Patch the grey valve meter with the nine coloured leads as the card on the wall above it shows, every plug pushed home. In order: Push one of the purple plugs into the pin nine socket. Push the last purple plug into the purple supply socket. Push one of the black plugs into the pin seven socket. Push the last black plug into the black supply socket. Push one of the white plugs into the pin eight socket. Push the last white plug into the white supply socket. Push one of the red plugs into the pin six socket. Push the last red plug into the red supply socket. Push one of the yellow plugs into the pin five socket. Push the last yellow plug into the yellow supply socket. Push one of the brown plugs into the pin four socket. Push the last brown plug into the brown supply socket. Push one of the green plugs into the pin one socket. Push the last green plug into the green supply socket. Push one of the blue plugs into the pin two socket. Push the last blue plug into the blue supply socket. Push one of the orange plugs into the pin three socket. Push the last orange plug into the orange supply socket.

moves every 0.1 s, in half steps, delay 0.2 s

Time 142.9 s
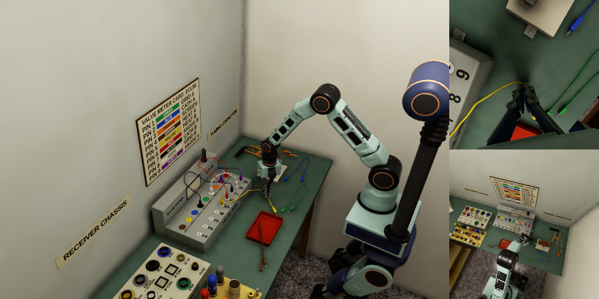C535 R551796595500600500598500520002e593656562

R512510522502514500500
R506508513
R501502506500502500500
hold
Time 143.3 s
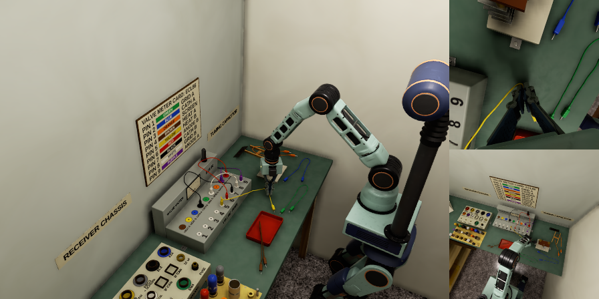C535 R554798600500600500600500508002e592657564

hold
R500500500500500500521
hold
hold
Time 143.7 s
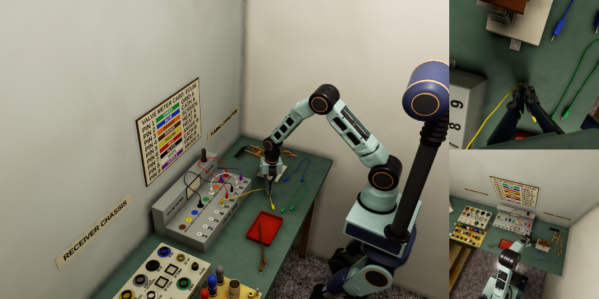C535 R554798600500600500600500507002e592657564

hold
hold
hold
hold
